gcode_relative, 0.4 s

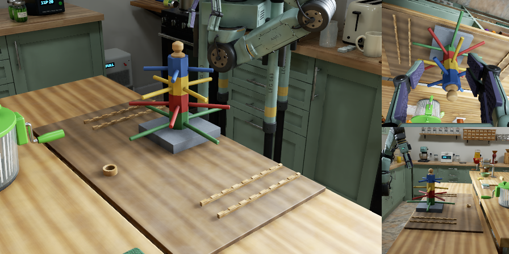R 417 -22 324, 28 -8 -96, 24 97 0, 70. Base. Camera 1686 476 621, -83 -35 -43, -39 92 -1

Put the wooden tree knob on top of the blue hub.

M2
